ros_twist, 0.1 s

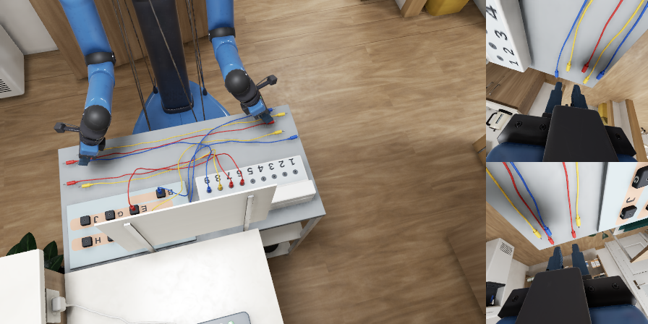R 465 -325 116, 6 -48 -88, 99 -6 10, 22. L 444 304 122, 11 47 -88, -99 -4 -15, 22. Base. Camera 1074 27 1248, -39 12 -91, 24 97 3

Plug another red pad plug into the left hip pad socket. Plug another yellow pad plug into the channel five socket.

right_twist: {linear: {x: -0.110, y: -0.040, z: -0.050}, angular: {x: -0.66, y: 0.17, z: 0.11}}
right_gripper: {position: 0.022}
left_twist: {linear: {x: -0.117, y: 0.043, z: -0.061}, angular: {x: 0.69, y: 0.28, z: -0.05}}
left_gripper: {position: 0.022}
cmd_vel: {linear: {x: 0.000, y: 0.000}, angular: {z: 0.00}}
